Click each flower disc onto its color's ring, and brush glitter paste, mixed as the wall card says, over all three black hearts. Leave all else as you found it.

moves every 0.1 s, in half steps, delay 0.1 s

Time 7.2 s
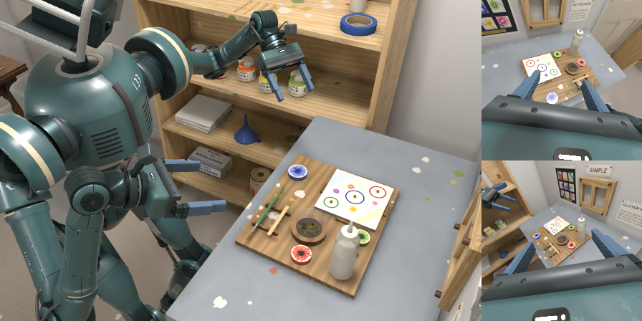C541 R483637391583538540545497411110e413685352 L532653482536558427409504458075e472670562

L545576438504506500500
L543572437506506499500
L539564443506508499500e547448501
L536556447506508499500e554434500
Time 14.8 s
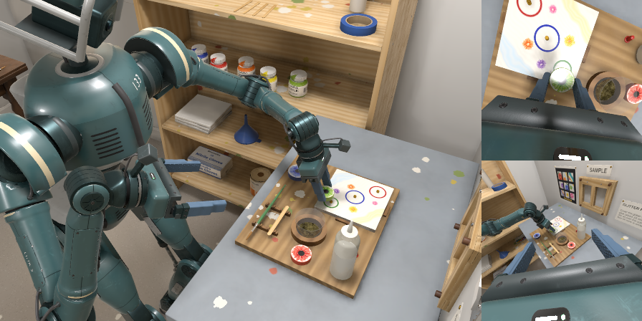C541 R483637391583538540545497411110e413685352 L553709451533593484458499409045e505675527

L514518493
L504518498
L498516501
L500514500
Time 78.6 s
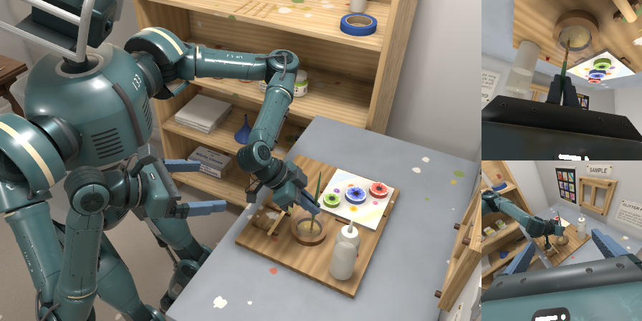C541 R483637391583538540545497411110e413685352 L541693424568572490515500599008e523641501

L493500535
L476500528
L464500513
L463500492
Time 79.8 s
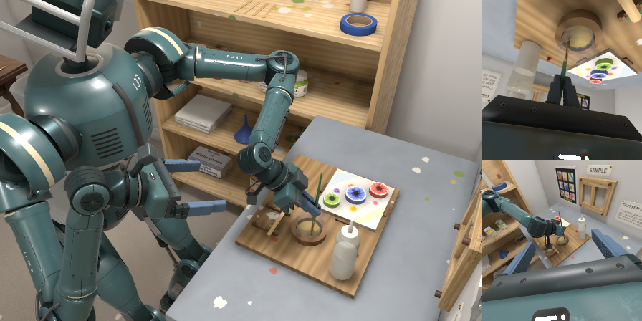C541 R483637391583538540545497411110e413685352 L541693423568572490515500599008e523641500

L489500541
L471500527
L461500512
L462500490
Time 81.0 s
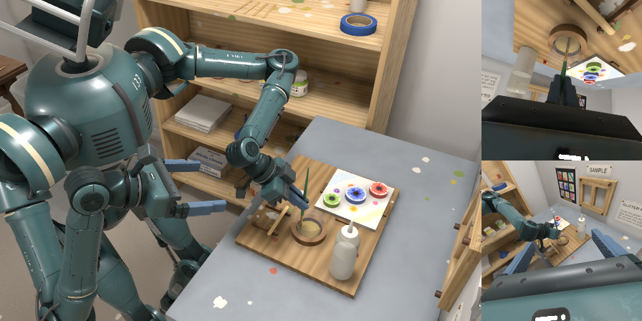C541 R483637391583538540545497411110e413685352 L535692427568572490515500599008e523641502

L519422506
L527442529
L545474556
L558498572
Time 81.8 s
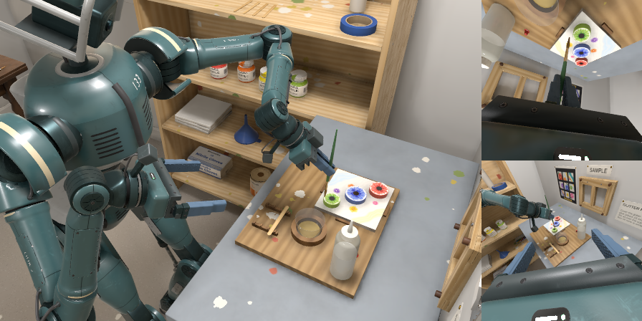C541 R483637391583538541545497411110e413685352 L552680444568572489515500599008e520634524

L519528524
L511518513
L505510506
L502504504
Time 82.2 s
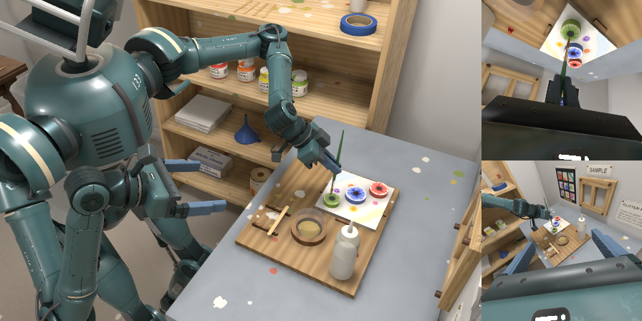C541 R483637391583538541545497411110e413685352 L556685449568572489515500599008e517636529

hold
hold
hold
hold
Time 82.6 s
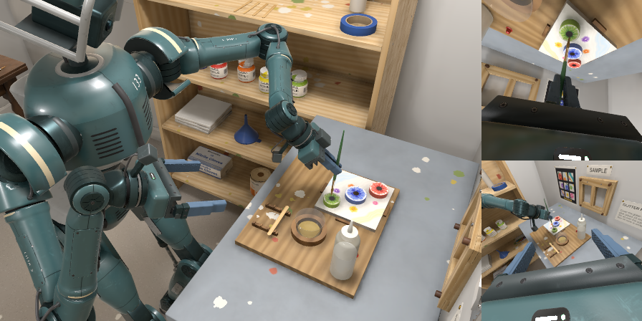C541 R483637391583538540545497411110e413685352 L557686450568572489515500599008e517636530

L498506496
L496512493
L498516492
L499514494
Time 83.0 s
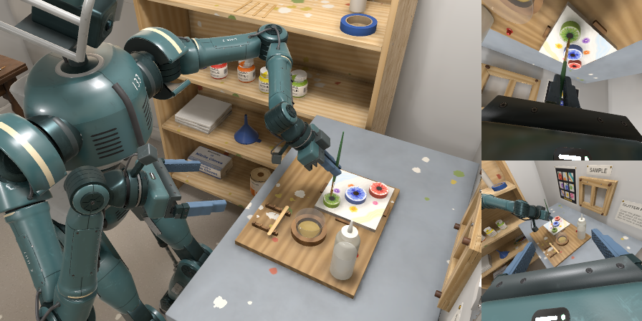C541 R483637391583538540545497411110e413685352 L556687449568572489515500599008e518636529

L498510501
L500504509
L503502514
L503502514
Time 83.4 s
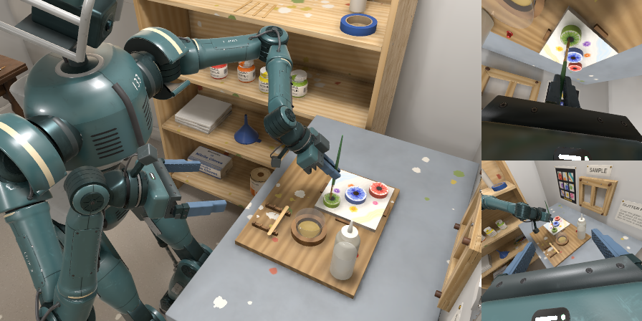C541 R483637391583538540545497411110e413685352 L556689449568572489515501599008e518637529

L502502504
L503502492
L501502484
L501502484
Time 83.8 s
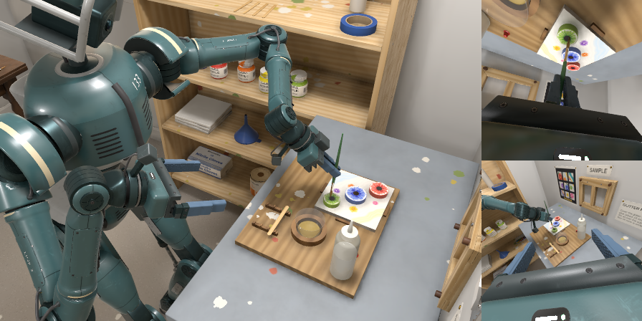C541 R483637391583538540545497411110e413685352 L557689450568572490515500599008e517637530

L502502495
L504502507
L505502515
L503502516
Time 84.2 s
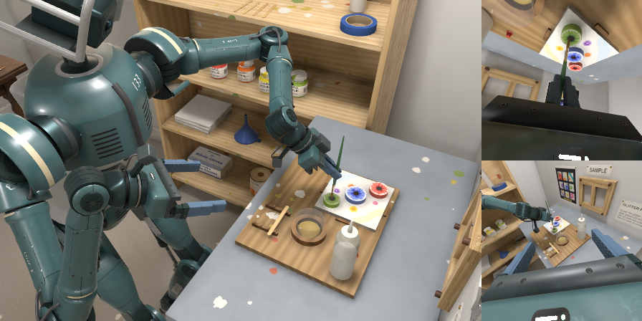C541 R483637391583538540545497411110e413685352 L557689449568572489515500599008e518637529

hold
hold
hold
L497494490
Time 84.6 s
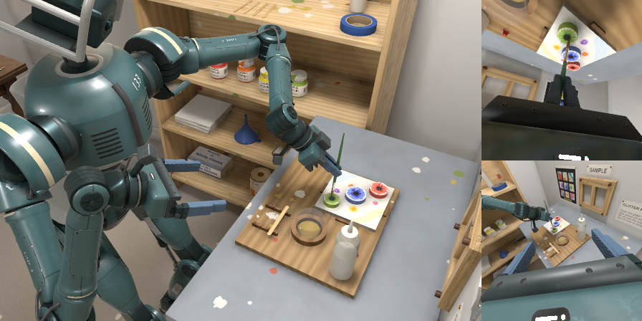C541 R483637391583538540545497411110e413685352 L557689451568572489515501599008e517637531

L493488481
L494496483
L497512495
L501514506
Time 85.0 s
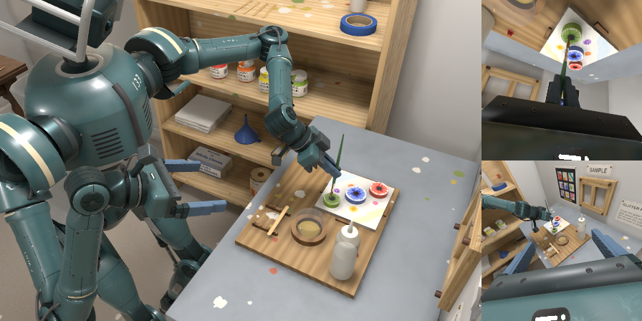C541 R483637391583538540545497411110e413685352 L556688448568572489515500599008e518637528

L503506512
L503506516
L503506516
L503506505
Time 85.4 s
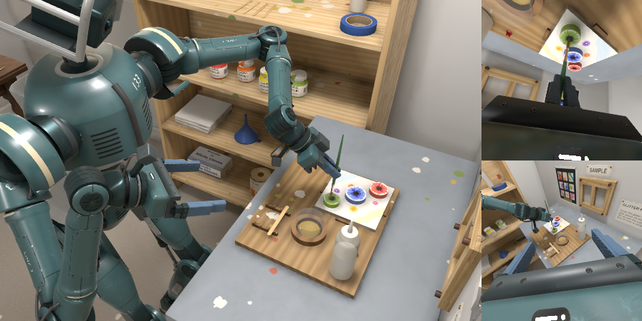C541 R483637391583538540545497411110e413685352 L556689450569572489515501599008e517637530

L502506495
L502506486
L501506484
L501506493
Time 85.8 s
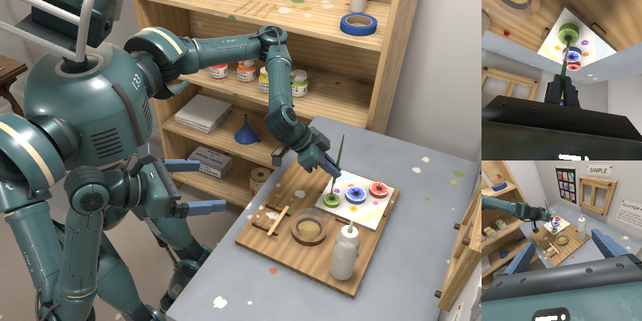C541 R483637391583538540545497411110e413685352 L557689449569572490515500599008e518637529

L504506507
L505506515
L504506518
L503506514
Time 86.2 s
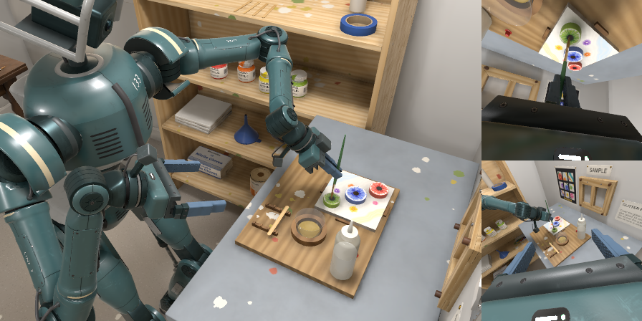C541 R483637391583538540545497411110e413685352 L557689449568572489515501599008e517638530

hold
hold
hold
L500494500
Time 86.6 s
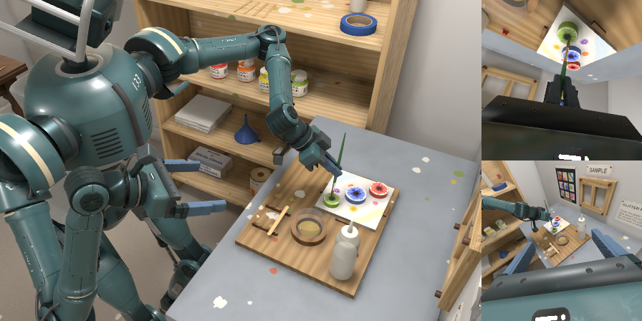C541 R483637391583538540545497411110e413685352 L558689451569572489515501599008e517637531

L498484496
L496486487
L490498480
L493510486
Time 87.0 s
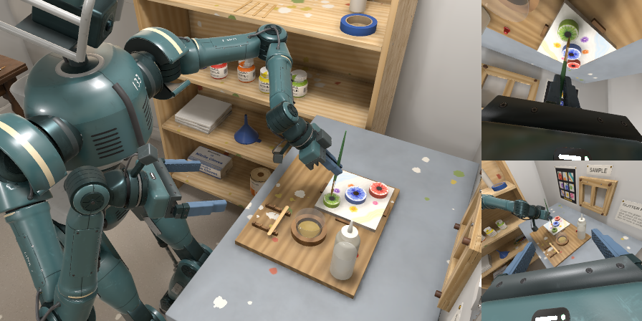C541 R483637391583538540545497411110e413685352 L557687450568572489515500599008e517637530

L498514496
L503510505
L503504512
L503502516
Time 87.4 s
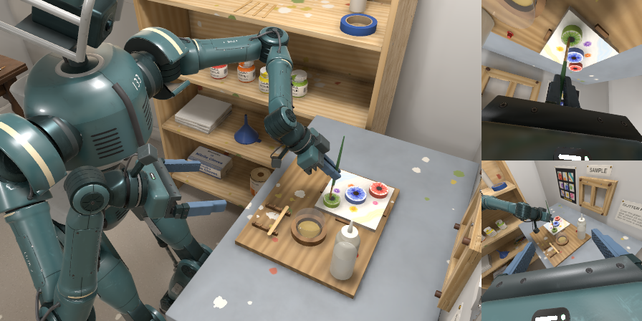C541 R483637391583538540545497411110e413685352 L556689448568572489515500599008e518638528

L503502514
L502502504
L499502489
L499502480
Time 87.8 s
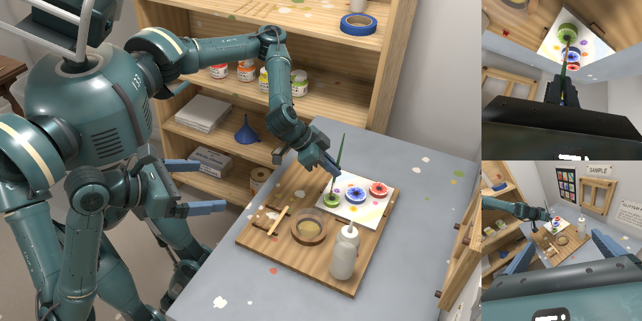C541 R483637391583538540545497411110e413685352 L557689451568572489515500599008e517638531

L500502482
L502502495
L504502509
L504502518
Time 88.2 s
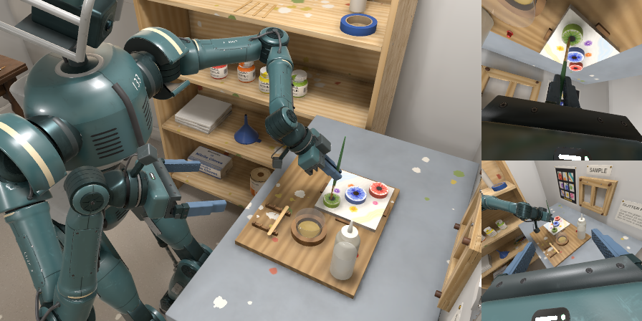C541 R483637391583538540545497411110e413685352 L557689448568572490515500599008e518638528

L504502518
L503502512
hold
L501502502
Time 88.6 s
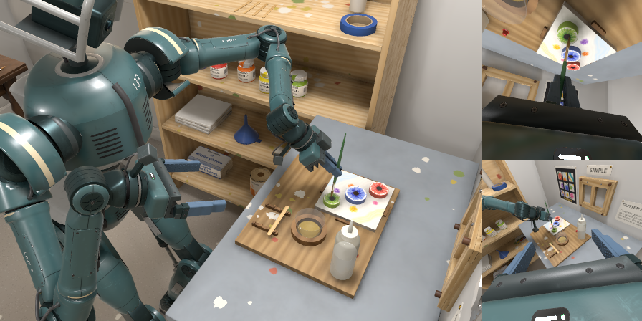C541 R483637391583538541545497411110e413685352 L558689451568572489515501599008e517638531

hold
L501498502
L501478502
L498454496
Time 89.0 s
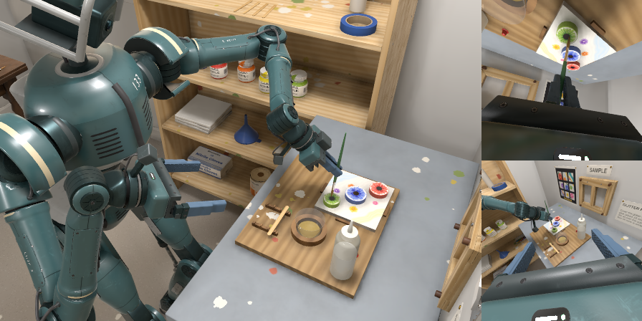C541 R483637391583538540545497411110e413685352 L558689451568572489515500599008e517638531

L487444482
L473452462
L458472441
L448490425e526492421
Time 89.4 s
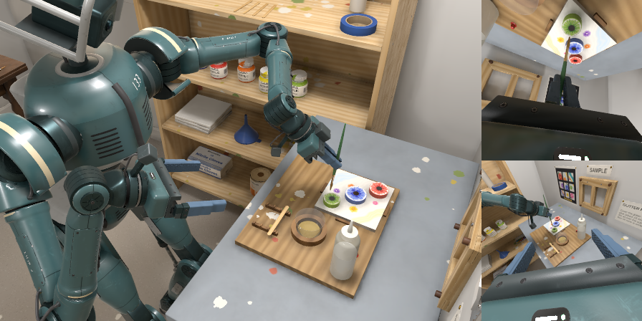C541 R483637391583538540545497411110e413685352 L555679448568572489515500599008e518634528

L443498419
L444502423
L454520438500502500500
L468538458
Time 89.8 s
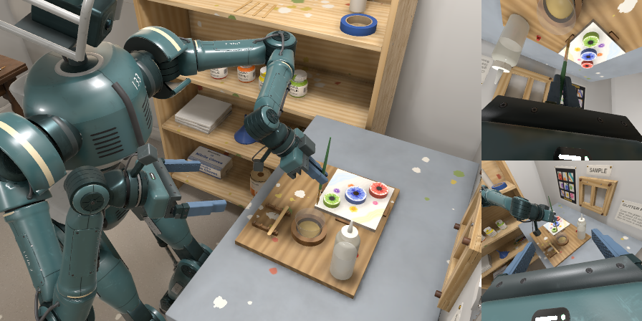C541 R483637391583538540545497411110e412685352 L543678432568572490515500599008e523634511

L483560479
L495570494
L500554500
L501530502
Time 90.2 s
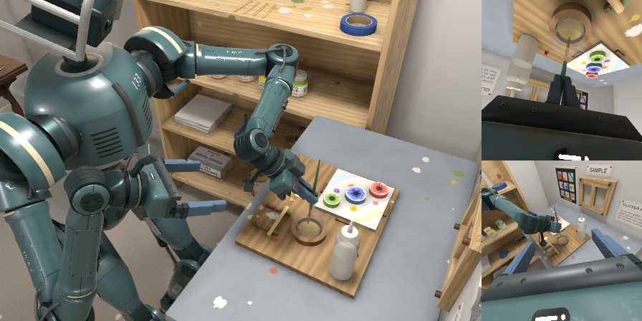C541 R483637391583538540545497411110e412685352 L539689426568572489516500599008e523639503

L500518500
L500516500
hold
hold
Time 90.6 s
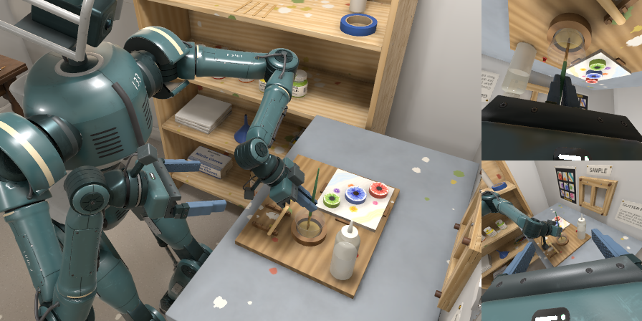C541 R483637391583538540545497411110e412685352 L539694427568572489516500599008e522642503

hold
hold
hold
hold
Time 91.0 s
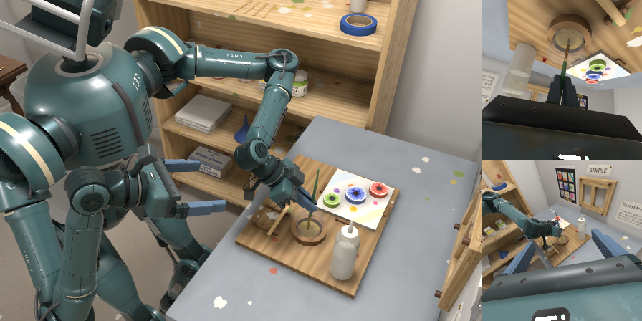C541 R483637391583538540545497411110e412685352 L539694427568572489516500599008e522642503

L496502497
L497502495
L503502492
L509502491
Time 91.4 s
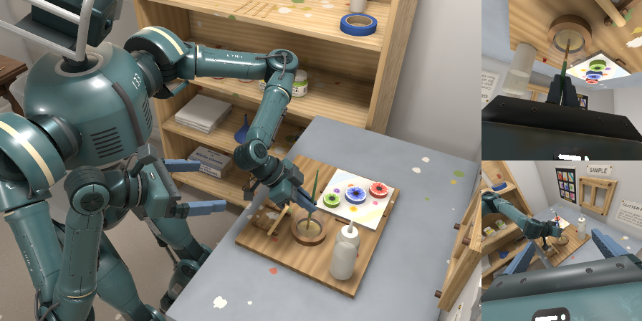C541 R483637391583538540545497411110e412685352 L539694426569572489516500599008e523642503

L517502498
L520502510
L513502522
L498502528
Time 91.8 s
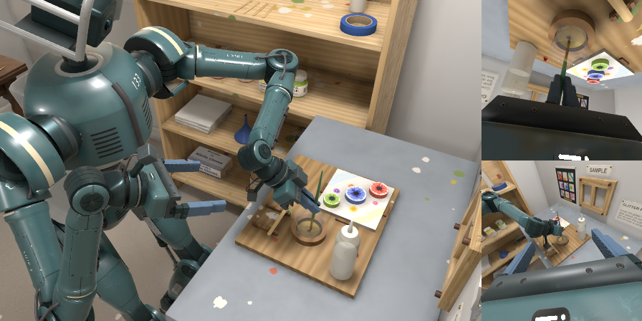C541 R483637391583538540545497411110e412685352 L541694426568572489516500599008e523642503

L483502524
L470502512
L466502494
L471502477
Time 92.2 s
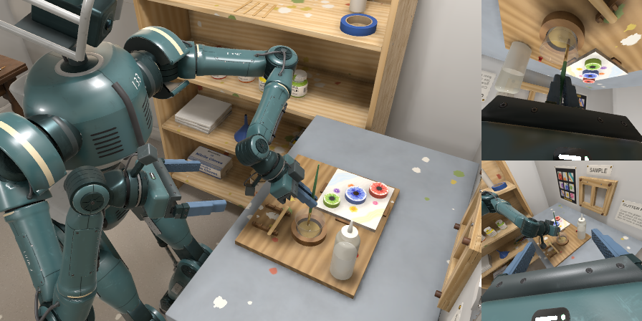C541 R483637391583538541545497411110e412685352 L539694430569572489516500599008e522642507

L487502464
L507502461
L528502471498500501500
L540502487
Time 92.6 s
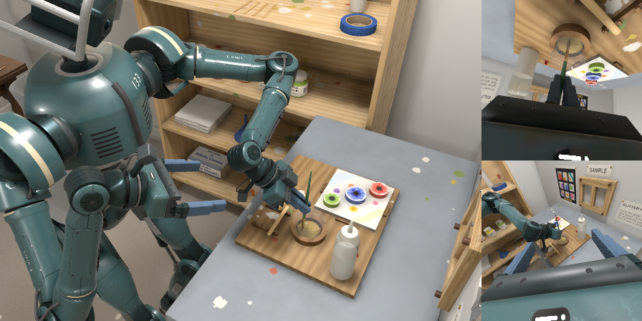C541 R483637391583538540545497411110e412685352 L536694424568572490516499599008e522643500

L543502510
L534500528
L513500540
L491500540
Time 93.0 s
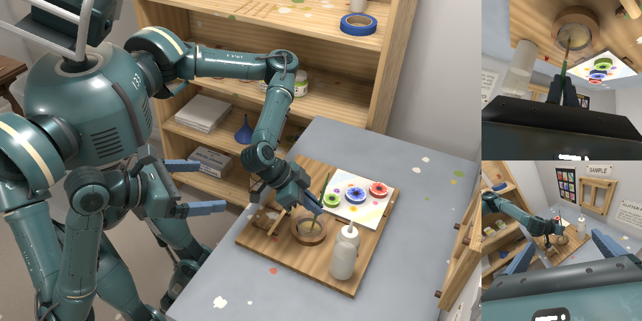C541 R483637391583538540545497411110e412685352 L543694425568572489516500599008e523642503

L472500529
L461500512
L461500488
L470500470
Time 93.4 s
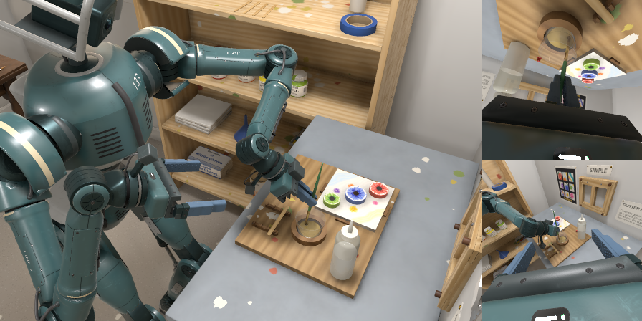C541 R483637391583538541545497411110e412685352 L538694431568572489516500599008e522642508

L489500459
L511500459
L530500470
L540500487
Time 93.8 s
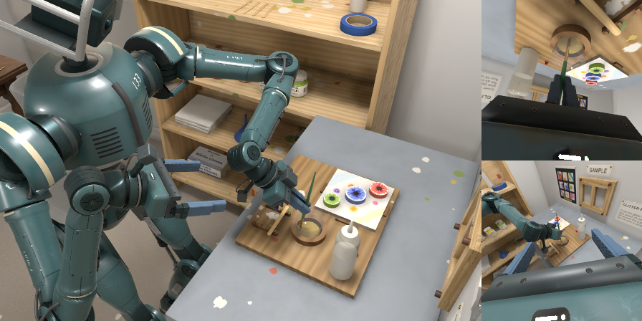C541 R483637391583538540545497411110e412685352 L535694424568572489515500599008e522643500

L539500512
L530500530
L510500539
L491500540
